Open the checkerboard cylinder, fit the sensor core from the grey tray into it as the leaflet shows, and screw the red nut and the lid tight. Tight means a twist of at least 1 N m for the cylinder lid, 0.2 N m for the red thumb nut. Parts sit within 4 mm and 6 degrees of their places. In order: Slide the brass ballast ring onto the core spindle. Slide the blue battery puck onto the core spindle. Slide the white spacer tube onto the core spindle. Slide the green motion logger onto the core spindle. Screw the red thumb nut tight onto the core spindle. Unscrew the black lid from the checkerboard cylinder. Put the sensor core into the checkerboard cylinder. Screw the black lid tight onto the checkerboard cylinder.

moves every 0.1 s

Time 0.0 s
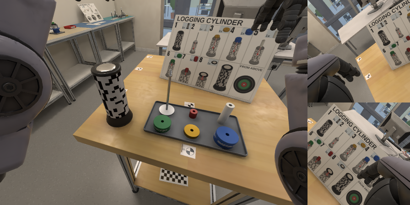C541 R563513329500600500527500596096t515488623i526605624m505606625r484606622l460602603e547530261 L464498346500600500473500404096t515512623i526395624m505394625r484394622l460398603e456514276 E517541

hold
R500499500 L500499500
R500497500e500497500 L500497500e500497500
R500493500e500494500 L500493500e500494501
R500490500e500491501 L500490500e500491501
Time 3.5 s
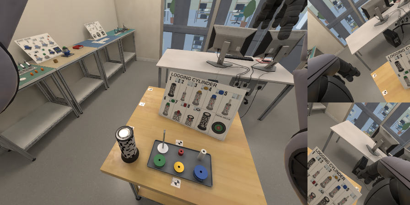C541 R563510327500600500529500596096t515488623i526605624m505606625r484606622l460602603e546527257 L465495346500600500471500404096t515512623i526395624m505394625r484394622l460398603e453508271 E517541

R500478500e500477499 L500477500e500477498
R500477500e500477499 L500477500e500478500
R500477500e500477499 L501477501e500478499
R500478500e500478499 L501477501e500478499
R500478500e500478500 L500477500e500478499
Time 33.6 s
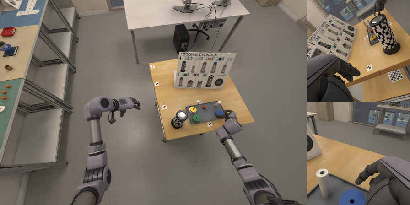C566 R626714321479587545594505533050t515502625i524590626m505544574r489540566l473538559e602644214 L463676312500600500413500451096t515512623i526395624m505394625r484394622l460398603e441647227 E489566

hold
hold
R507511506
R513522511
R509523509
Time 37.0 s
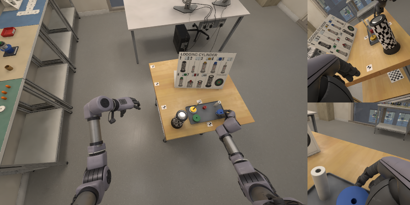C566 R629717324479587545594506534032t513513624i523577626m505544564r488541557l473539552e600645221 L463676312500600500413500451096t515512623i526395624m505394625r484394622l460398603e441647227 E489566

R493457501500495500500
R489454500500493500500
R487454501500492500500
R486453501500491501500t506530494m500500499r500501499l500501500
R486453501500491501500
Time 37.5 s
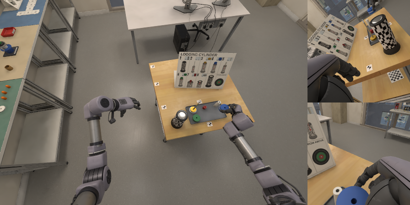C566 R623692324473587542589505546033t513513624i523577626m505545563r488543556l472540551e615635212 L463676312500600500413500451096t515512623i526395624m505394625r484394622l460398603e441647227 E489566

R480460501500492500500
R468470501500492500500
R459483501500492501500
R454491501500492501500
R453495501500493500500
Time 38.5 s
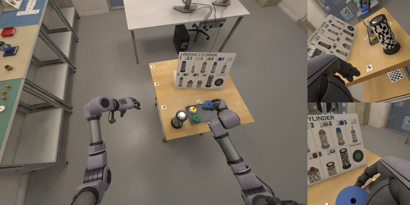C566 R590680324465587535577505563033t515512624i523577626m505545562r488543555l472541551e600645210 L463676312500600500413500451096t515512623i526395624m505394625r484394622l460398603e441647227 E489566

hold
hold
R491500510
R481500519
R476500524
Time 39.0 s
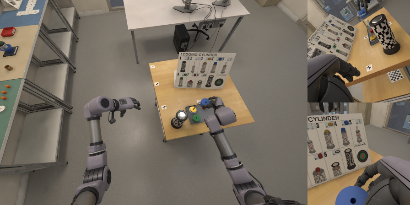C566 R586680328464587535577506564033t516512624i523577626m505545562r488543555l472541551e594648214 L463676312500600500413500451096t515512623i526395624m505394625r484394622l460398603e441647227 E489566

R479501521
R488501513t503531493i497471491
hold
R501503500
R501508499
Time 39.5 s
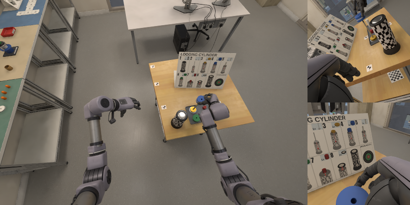C566 R580681334465587535577506564033t514513624i523577625m505545562r488543555l472541551e584651220 L463676312500600500413500451096t515512623i526395624m505394625r484394622l460398603e441647227 E489566

R500510500
R500509500
hold
Rt506530494
R500500500
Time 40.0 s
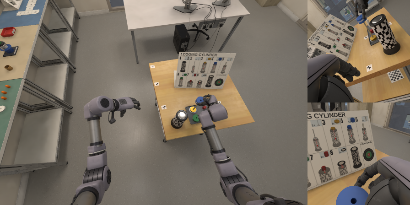C566 R580684334465587535577506564033t514513624i523577625m505545562r488543555l472541551e583651219 L463676312500600500413500451096t515512623i526395624m505394625r484394622l460398603e441647227 E489566

hold
R500503500
R500520500
R500538500
R500547499
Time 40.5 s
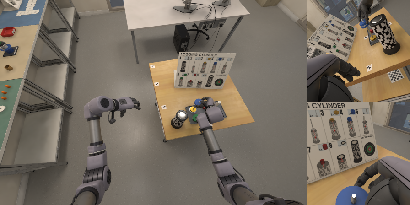C566 R580696334464587535577506564033t515513624i523577625m505545562r488543555l472541551e581652219 L463676312500600500413500451096t515512623i526395624m505394625r484394622l460398603e441647227 E489566

R500547500
R500547500
R500544500
R500533500
R500520500
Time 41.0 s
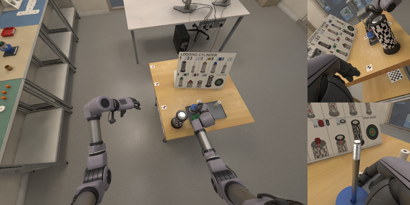C566 R580717334464587535577506564033t515513624i523577625m505545562r488543555l472541551e575653222 L463676312500600500413500451096t515512623i526395624m505394625r484394622l460398603e441647227 E489566

R500509500
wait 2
R500501500t503523496i498477494
Rt501508499i499492499
Rt500499500i500501500
hold
Ri500501500
Rt501500500
Rt500498500i500502500
Rt500495500i501507500m500499503r500499503l500499502
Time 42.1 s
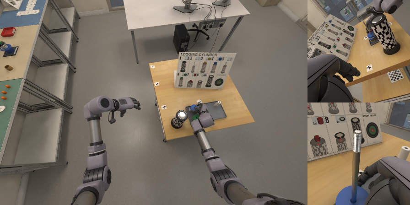C566 R580720334465587535577506564038t515509624i523580626m505545563r488543556l472541551e574653223 L463676312500600500413500451096t515512623i526395624m505394625r484394622l460398603e441647227 E489566

Ri501507500m500499506r500499505l501498505
Rt500498500i500504500m500500507r500499505l501498506
Rt500501500m500500506r500499505l500498505
Rm500500506r500499505l500499503
Rr500499504l500500502
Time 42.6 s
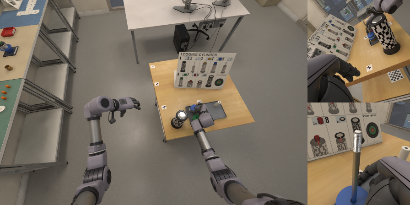C566 R580720334465587535577506564042t515507624i524585626m505544572r489541564l473538558e574653223 L463676312500600500413500451096t515512623i526395624m505394625r484394622l460398603e441647227 E489566

Rr500499503
Rm500500501l500500501
R502498498i500498500
R512488490500501500500t500504500i500495500
R523478484500502500500t500507500i499492500
R533477490500505500500t500510500
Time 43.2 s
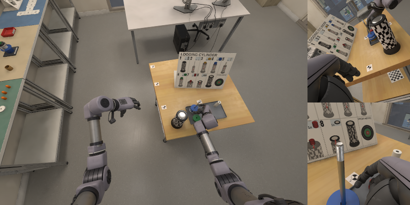C566 R585715330465587536578506562037t515510624i524581626m505544574r489540566l473538559e580652218 L463676312500600500413500451096t515512623i526395624m505394625r484394622l460398603e441647227 E489566

R538481501499509500500t500509500i500495500
R540485509499512501500t500501500i500495500
R540486512500514501500t500501500
R540487512499514500500t500498500i500499500
R540488513499513500500t500508499i499493499m500500499r500500499l500500499
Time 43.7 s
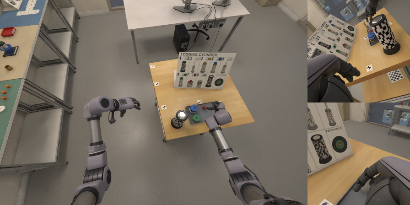C566 R608706334473587542590508543027t515517624i523574626m505544574r489540566l473538559e593648222 L463676312500600500413500451096t515512623i526395624m505394625r484394622l460398603e441647227 E489566

R540488513500513501500t500501500i500499500m500500501r500500501l500500501
R538488512500513501500t500503500i500497500m500500501r500500501l500500501
R524492507499509500500t500499500i500503500m500500501r500500501
hold
R500501499l500500499
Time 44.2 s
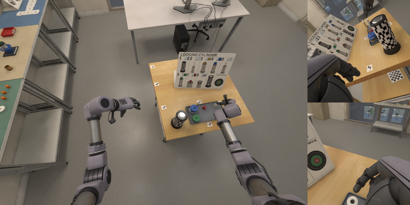C566 R623701339479587545596509527023t515520624i523572625m505544575r489540566l473538560e599644229 L463676312500600500413500451096t515512623i526395624m505394625r484394622l460398603e441648227 E489566

hold
R500500501
hold
R503506503
R511516509
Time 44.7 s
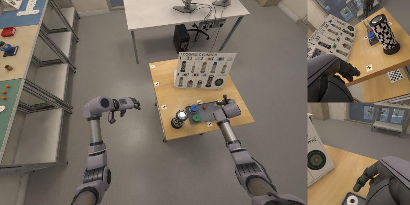C566 R624702339479587545596509527024t515519624i523573625m505544575r489540566l473538559e598644231 L463676312500600500413500451096t515512623i526395624m505394625r484394622l460398603e441647227 E489566

R512522510
R506522505
R501521501
R500520500
R500515500
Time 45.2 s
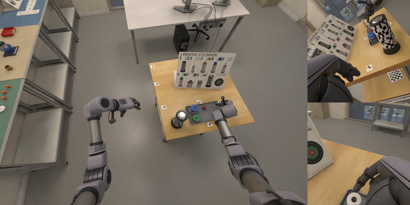C566 R627714342479587545596509527024t515519624i523573625m505544575r489540566l473538559e593645239 L463676312500600500413500451096t515512623i526395624m505394625r484394622l460398603e441647227 E489566

hold
hold
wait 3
Rt500501500
Rt500505500i500496500
hold
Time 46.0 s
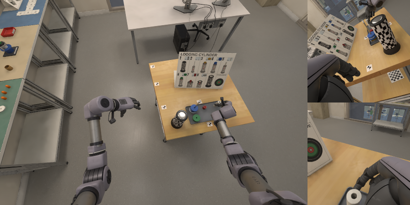C566 R627716342479587545596509527020t515522624i523571625m505544575r489540566l473538559e592645239 L463676312500600500413500451096t515512623i526395624m505394625r484394622l460398603e441647227 E489566

hold
Rt500503500i500496500
Rt500503500
Rt500503500i500496500
Rt500503500i500496500
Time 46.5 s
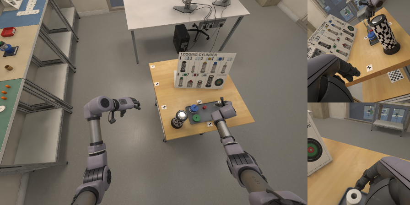C566 R627716342479587545596509527013t515527624i522566625m505544575r489540566l473538559e592645239 L463676312500600500413500451096t515512623i526395624m505394625r484394622l460398603e441647227 E489566

Rt500503500i500496500
Rt500504500i500496500
Rt500499500i500496500
Rt500507498i499494498m500500499r500500499
Rt501515496i499486495m500500497r500500497l500500498
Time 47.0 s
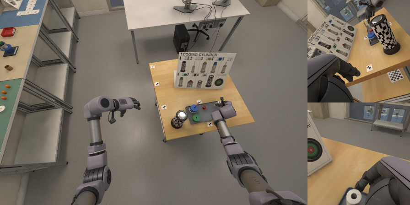C566 R627716342479587545596509527009t515528624i522562625m505544574r489540566l473538559e592645239 L463676312500600500413500451096t515512623i526395624m505394625r484394622l460398603e441647227 E489566

Rt502524492i498481491
Rt503522493m500500497r500500497l500500497
Rt504522493i498480492m500500497r500500497
Rt505522493m500500497r500500497l500500498
Rt506522493m500500497r500500497l500500498
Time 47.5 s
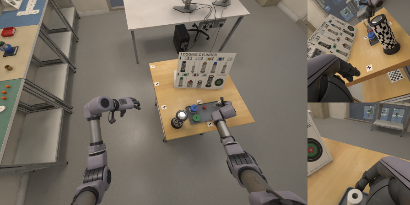C566 R627716342479587545596509527007t513530624i522561625m505544569r489540561l473538555e592645239 L463676312500600500413500451096t515512623i526395624m505394625r484394622l460398603e441647227 E489566

Rm500500497r500500497l500500498
hold
Ri498479491m500500497r500501497l500501498
R501500500
Rm500500497l500501498
R501500500m500501498r500501499
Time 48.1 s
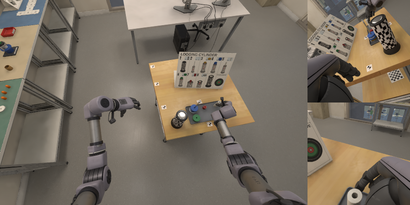C566 R627716342479587545596509527007t514530624i522561625m505544564r488541557l473539552e592645239 L463676312500600500413500451096t515512623i526395624m505394625r484394622l460398603e441647227 E489566

hold
Rm500501499r500502499l500501499
hold
R501491500
R500475499500499500500
R496462498500496500500
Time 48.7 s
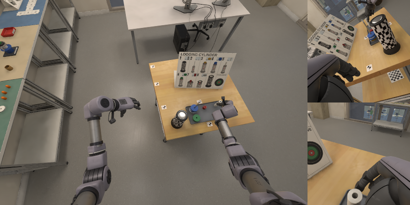C566 R627711342479587545596509527008t514530624i522561625m505545563r488543555l472540551e595644237 L463676312500600500413500451096t515512623i526395624m505394625r484394622l460398603e441647227 E489566

R491454496500492500500
R488452495500490500500
R486450494500489500500
R485451493500488500500
R483452492500488500500
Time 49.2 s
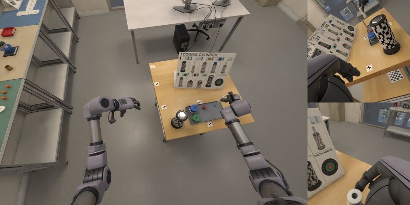C566 R620684339472587541590508544008t514530624i522562625m505545563r488543555l472540551e611638225 L463676312500600500413500451096t515512623i526395624m505394625r484394622l460398603e441647227 E489566

R476462489500489501500
R464475484500489501500
R456488480499490501500
R453494478499491501500
R453497478500492500500t506522492l500501500
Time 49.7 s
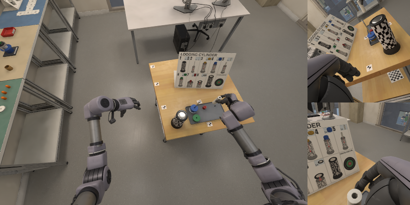C566 R600672329465587535580508559008t514530624i522561625m505545563r488543555l472540551e614636217 L463676312500600500413500451096t515512623i526395624m505394625r484394622l460398603e441647227 E489566

R453498478500492500500
R463498483500493501500
R484498492
R498499499
hold
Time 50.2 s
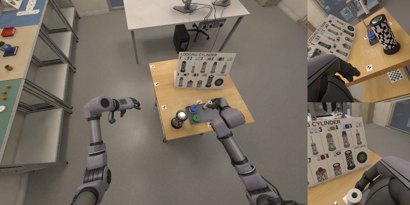C566 R586671322462587532575508566008t515530624i522562625m505545563r488543555l472541551e603643211 L463676312500600500413500451096t515512623i526395624m505394625r484394622l460398603e441647227 E489566

hold
hold
R494501511
R489501522
R486501528
